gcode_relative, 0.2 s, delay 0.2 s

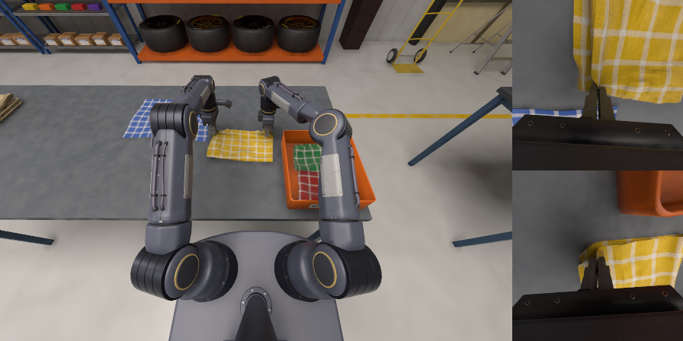R 629 -54 846, -11 0 -99, -99 5 11, 2. L 642 201 846, -11 0 -99, -99 5 11, 3. Base. Head 0 58. Camera 43 0 1451, 53 0 -85, 0 -100 0

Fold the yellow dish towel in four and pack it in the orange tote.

T1 G91 G1 X-0.4 Y0.0 Z-3.5 A0.0 B-2.0 C0.0 S0.0
T2 G91 G1 X-0.9 Y-0.1 Z-2.2 A0.0 B-2.0 C0.0 S0.0
